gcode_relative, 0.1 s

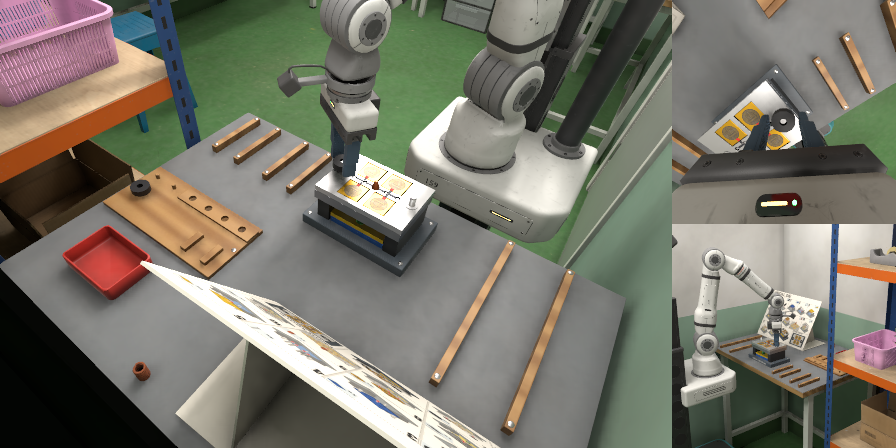R 395 -131 115, 0 0 -100, -55 -84 0, 41. Camera 850 153 545, -57 -36 -74, -58 81 6

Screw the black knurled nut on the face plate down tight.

G91 G1 X0.0 Y0.0 Z0.0 A0.0 B0.0 C-11.1 S1.0
